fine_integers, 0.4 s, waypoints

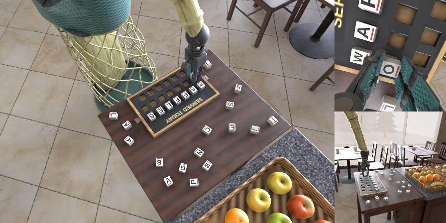R 641 -43 924, 1 0 -100, -95 32 -1, 29. Base. Camera 950 -596 1768, -31 35 -89, 80 60 -4
64127,-4300,92387,-18286,25497,-83,2935,0,0,0

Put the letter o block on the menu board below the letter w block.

64127,-4300,91387,-18332,25452,-85,2058,26,1,-4
